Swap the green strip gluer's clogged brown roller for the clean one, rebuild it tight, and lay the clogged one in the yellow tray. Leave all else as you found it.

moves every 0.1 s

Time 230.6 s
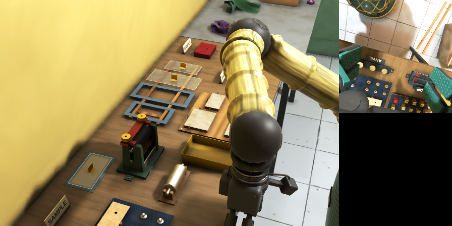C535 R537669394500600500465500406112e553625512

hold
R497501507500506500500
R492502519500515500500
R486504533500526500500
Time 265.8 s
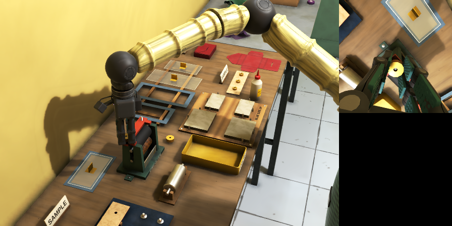C535 R469700506499600499479501598022e569633573

R501499499500447500500
R501499499500447500500
R501499499500447500500
R501499499500447500500
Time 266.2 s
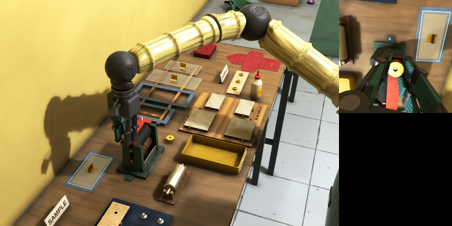C535 R469700507500600499411500546022e567640576

R501499499500447500500
R501499499500446500500
R501499499500447501500
R501499498500447501500
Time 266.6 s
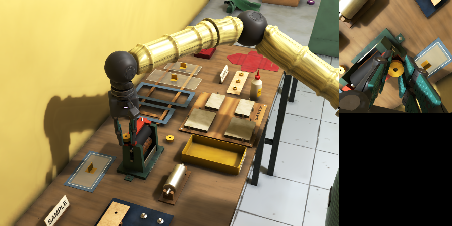C535 R469700507500600499402500479022e565646578

R501499498500447501500
R501499498500447501500
R501499499500446501500
R501499499500447500500
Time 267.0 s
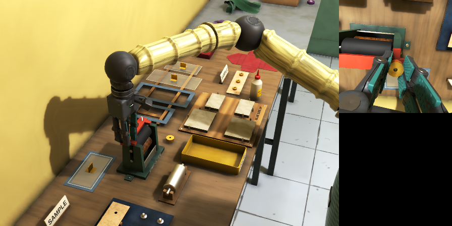C535 R469700507500600499446500416022e564651579

R500499499500453500500
R500500499500463500514
R500500499500480500500
hold
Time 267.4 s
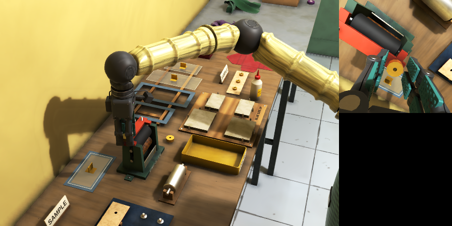C535 R469700506500600499497499400037e563654579

hold
R501500499500507500500
R501500499500522500500e501498500
R500499500500537500500
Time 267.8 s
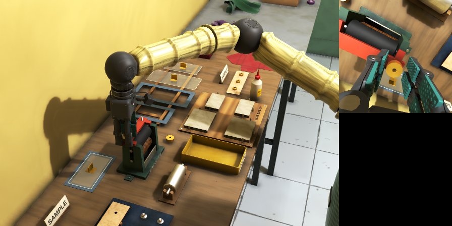C535 R469700506500600499475499403037e563653579

R500499500500547500500
R500499500500551500500
R500499500500552500500
R500500500500553500500
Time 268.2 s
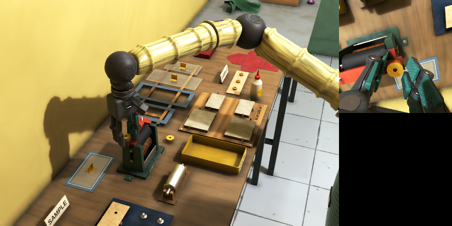C535 R469700506500600499415500447037e564649578

R500500499500553500500
R500499499500553500500e504490498
R500499500500552500500
R500500501500552500500
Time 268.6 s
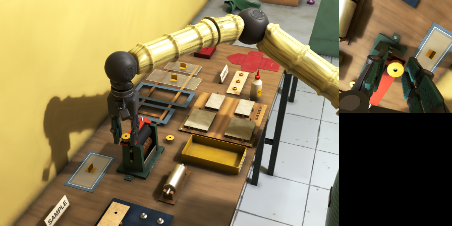C535 R469700506500600500401500514037e566643577

R500499499499552500500
R501499499500552500500
R500500500500553500500
R500499500500553500500
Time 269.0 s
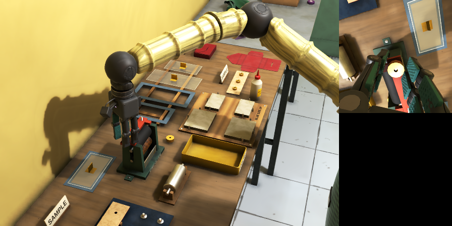C535 R469700506500600499448501585037e568637574

R500499500500552500500
R500499500500553500500
R500500500500553500500
R500499500500554500500
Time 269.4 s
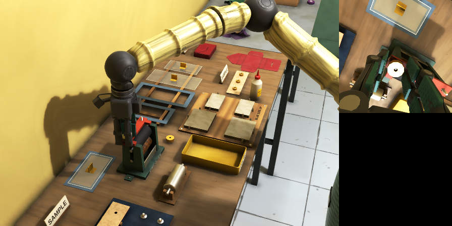C535 R469700506500600499524501597037e569630571

R500499500500555500500
R500499500500556500500
R500500499500555500500
R501500499500555500500
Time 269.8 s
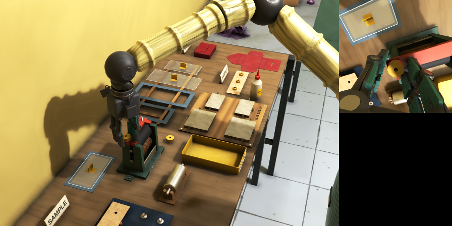C535 R469700506500600499588500548037e571622565

R501499500500555500500
R500499500500555500500
R500499500500551500500
R500499500500546500500
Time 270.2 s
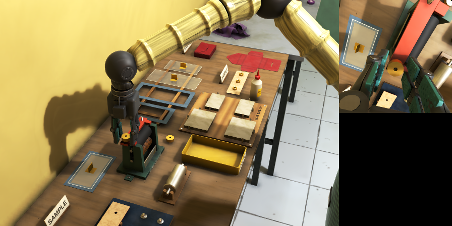C535 R469700506500600499596500472037e574613557

R500500500500532500500
R500499500500514500500
R500500500
R500500500500500500481
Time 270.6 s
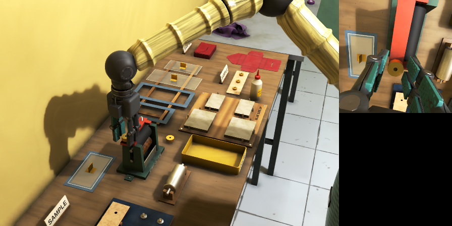C535 R469700506500600499588500453037e575610554

hold
hold
hold
hold
hold
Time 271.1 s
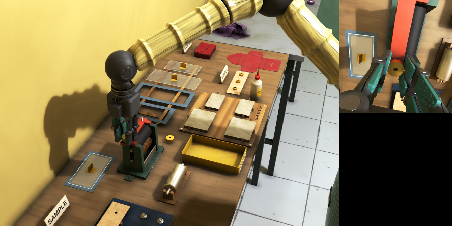C535 R469700506500600499588500453025e575610554

R500500500500482500490
R500500500500464500500
R500500500500453500500
R500500500500448500500
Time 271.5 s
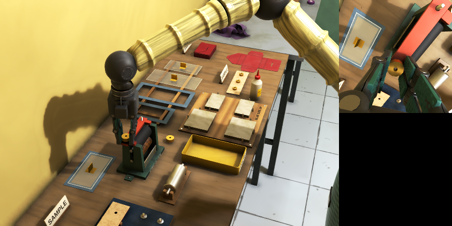C535 R469700506500600500600500495025e573615559

R500500499500445500500
R500500499500444500500
R500500499499445500500
R500500499499445500500
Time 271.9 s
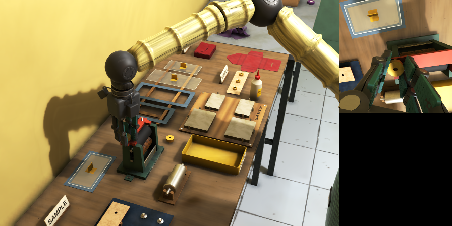C535 R469700506500600500564500576025e571623566

R500500499500444500500
R500500499500445500500
R500500499500445500500
R500500499500446500500
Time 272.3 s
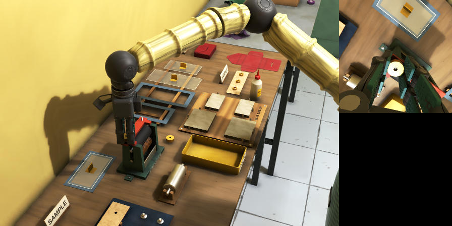C535 R469699506500600499488500599025e569632572

R500500499500447500500
R500500499500447500500
R500500499500447500500
R500500499500447500500
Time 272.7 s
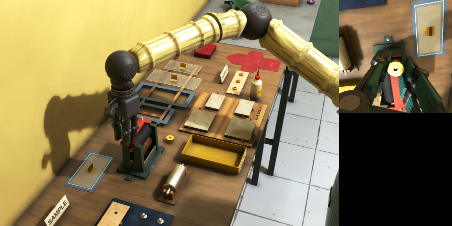C535 R469699507500600499428500569025e567639575

R500500499500447500500
R500500498500447500500
R500500498500447500500
R500500498500448500500
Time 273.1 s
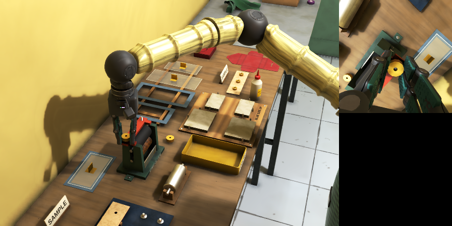C535 R469699507500600499400500497025e566645577

R500500498500448501500
R500500498500447501500
R501500498500447501500
R501500498500447501500
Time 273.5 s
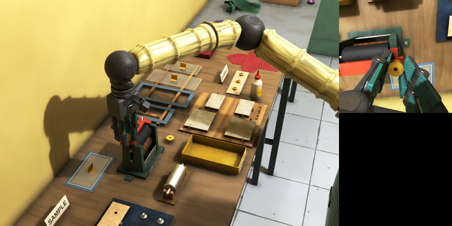C535 R469699507500600500439500421025e564650579

R501500498500449500500
R501500498500453500500
R501500498499463500511
R501500498499481500500
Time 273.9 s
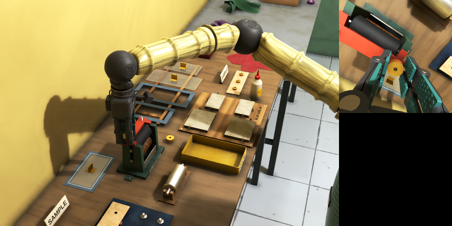C535 R469699507500600499492499400028e563654580

R501500499
R500500500
R500500500500506500500
R500500500500522500500e500499500
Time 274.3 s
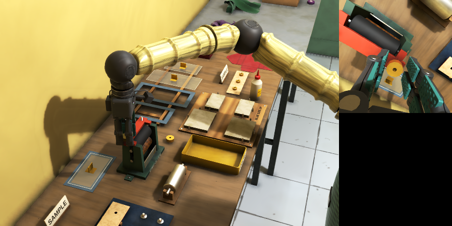C535 R469699506500600499489499401036e563654580

R500500500500537500500
R500500500500547500500
R500499500500551500500
R500499499500553500500
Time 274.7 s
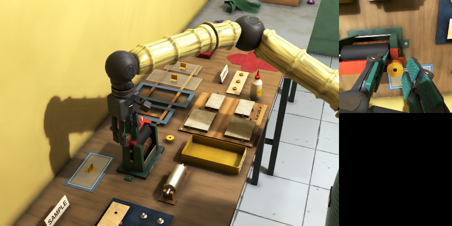C535 R469699506500600499427499432036e564651579

R500500499500553500500
R500500500500552499500
R500499500500553499500
R500499500500552500500
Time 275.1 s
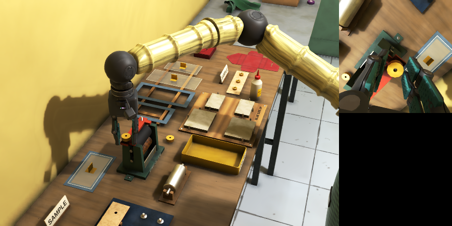C535 R469700506500600499400500504036e565645577

R500499499500552500500
R501499499500552500500
R500500500500553500500
R500500500500553500500e504488496
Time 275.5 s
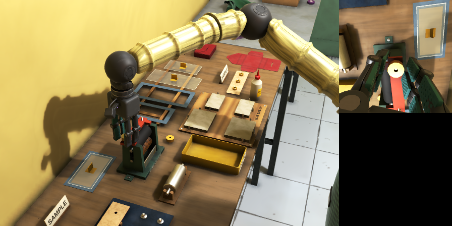C535 R469700506500600499432501573036e567638575

R500499500500552500500
R500499500500553500500
R500499500500552500500
R501499500500553500500
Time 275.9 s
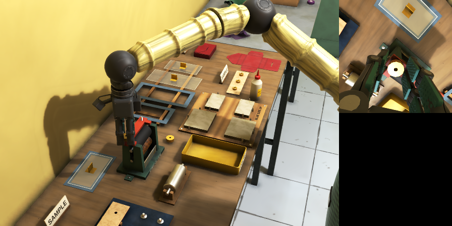C535 R469699506500600499504501600036e569632572

R500500500500554500500
R500499499500554500500
R500499499500554500500
R500500500500555500500
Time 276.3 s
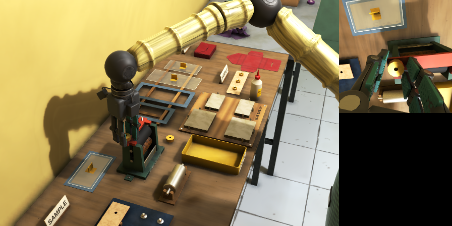C535 R469699506500600499576501565036e571624567

R500500500500556500500
R500499500500556500500
R501499500500555500500
R500499500500551500500
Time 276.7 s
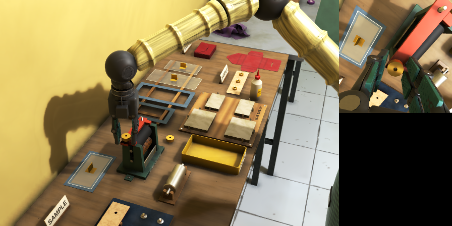C535 R469700506500600499599500489036e573616560

R500499500500546500500
R500499499500532500500
R500499499500514500500
hold
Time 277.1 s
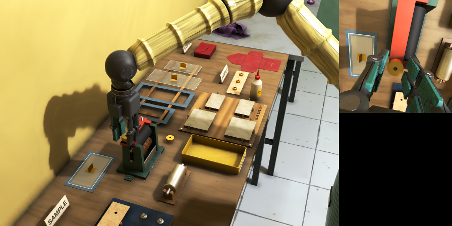C535 R469699506500600499588500453036e574611555

R500501500500500500481
hold
hold
hold
hold
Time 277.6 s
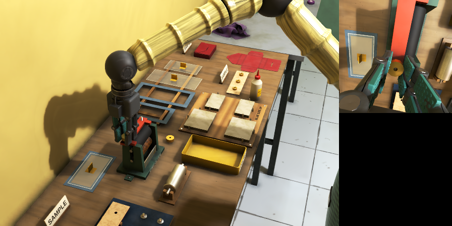C535 R469700506500600499588500453023e574611555

R500499500500500500492
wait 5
R500498500
hold
hold
R500498500500483500500
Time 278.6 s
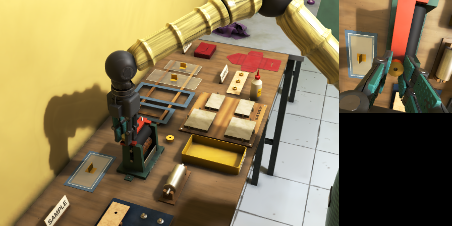C535 R469700506500600499588500453023e574611555

R500498500500464500500
R500498500500453500500
R500498500500448500500
R500498499500445500500
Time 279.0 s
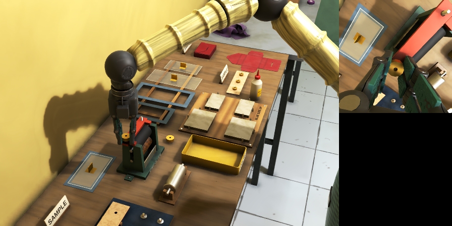C535 R469699506500600499599500515023e573618562

R500498499500445500500
R500498499500446500500
R500498499500445500500
R500499499500444500500
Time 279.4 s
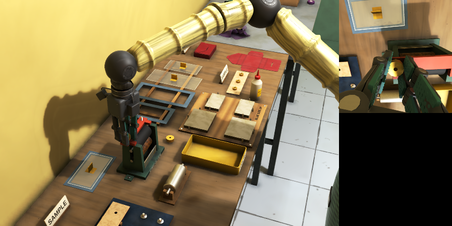C535 R469699506500600500564500576023e570626569

R500499499499445500500
R500499499499445500500
R500499499500446500500
R500499499500447500500
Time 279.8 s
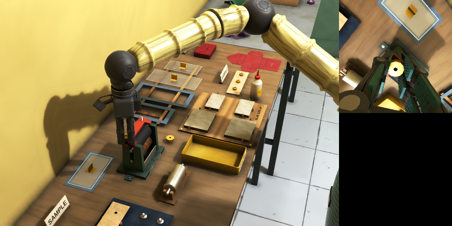C535 R469699506500600500478500597023e568634573

R500499499499448500500
R500499499499447500500
R500499499500447500500
R500499499500448500500
